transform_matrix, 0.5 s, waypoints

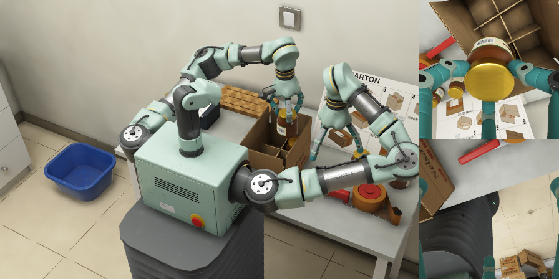R 331 -299 300, 0 0 -100, -76 -64 0, 142, tips 0 -82 147, 71 41 147, -71 41 147. L 428 -107 281, 1 -7 -100, -4 100 -7, 50, tips 0 33 146, 28 -17 146, -29 -17 146. Base. Camera -843 -666 1380, 62 43 -65, 52 -85 -7
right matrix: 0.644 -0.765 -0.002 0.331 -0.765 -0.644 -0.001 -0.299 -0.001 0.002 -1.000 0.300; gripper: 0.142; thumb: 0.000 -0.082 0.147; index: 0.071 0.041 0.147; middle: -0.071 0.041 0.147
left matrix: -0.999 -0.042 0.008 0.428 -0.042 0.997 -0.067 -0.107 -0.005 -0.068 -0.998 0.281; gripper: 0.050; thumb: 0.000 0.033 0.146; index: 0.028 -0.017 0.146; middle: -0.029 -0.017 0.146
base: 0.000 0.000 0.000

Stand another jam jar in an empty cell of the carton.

right matrix: 0.644 -0.765 -0.003 0.331 -0.765 -0.644 -0.001 -0.299 -0.001 0.002 -1.000 0.300
left matrix: -0.999 -0.036 0.006 0.430 -0.037 0.997 -0.067 -0.108 -0.004 -0.067 -0.998 0.138; gripper: 0.035; thumb: -0.001 0.008 0.136; index: -0.009 0.001 0.124; middle: 0.009 0.002 0.123
